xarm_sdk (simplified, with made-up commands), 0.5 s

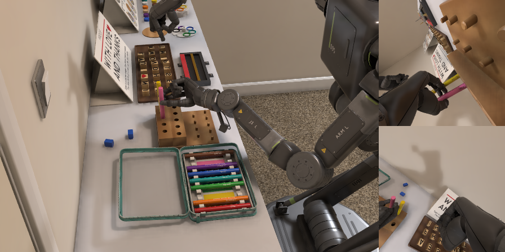R 564 -253 252, 0 0 -100, 100 5 0, 0, tips 21 44 80, 18 47 124, 6 44 75, -10 40 67, -22 39 60. L 572 -93 115, 99 5 -12, -5 100 0, 12, tips 15 -33 125, 24 -60 126, 6 -61 126, -10 -40 66, -21 -39 60. Base. Camera 573 1014 851, -6 -79 -61, -100 8 -1
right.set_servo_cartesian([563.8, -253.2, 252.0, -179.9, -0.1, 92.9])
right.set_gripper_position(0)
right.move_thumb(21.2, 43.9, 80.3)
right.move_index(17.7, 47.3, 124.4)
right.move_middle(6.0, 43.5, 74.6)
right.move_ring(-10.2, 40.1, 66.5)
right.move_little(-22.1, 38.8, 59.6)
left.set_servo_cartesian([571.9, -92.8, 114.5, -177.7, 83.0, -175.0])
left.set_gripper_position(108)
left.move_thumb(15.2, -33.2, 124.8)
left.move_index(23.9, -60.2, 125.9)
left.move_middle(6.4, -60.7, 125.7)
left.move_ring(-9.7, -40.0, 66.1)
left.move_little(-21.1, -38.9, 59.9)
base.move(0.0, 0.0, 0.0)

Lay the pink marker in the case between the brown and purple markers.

right.set_servo_cartesian([563.7, -253.3, 252.0, -179.9, -0.2, 92.9])
right.move_thumb(21.4, 44.6, 80.3)
right.move_index(17.3, 47.9, 124.1)
right.move_middle(6.0, 43.5, 74.5)
right.move_ring(-10.4, 39.9, 67.0)
right.move_little(-21.6, 38.7, 60.3)
left.set_servo_cartesian([572.6, -91.8, 113.6, -178.7, 82.9, -176.0])
left.set_gripper_position(0)
left.move_thumb(16.0, -44.0, 121.3)
left.move_index(23.2, -55.1, 124.2)
left.move_middle(6.5, -56.2, 124.1)
left.move_ring(-9.7, -40.0, 63.1)
left.move_little(-20.6, -38.9, 56.7)
base.move(0.2, -0.1, 0.0)
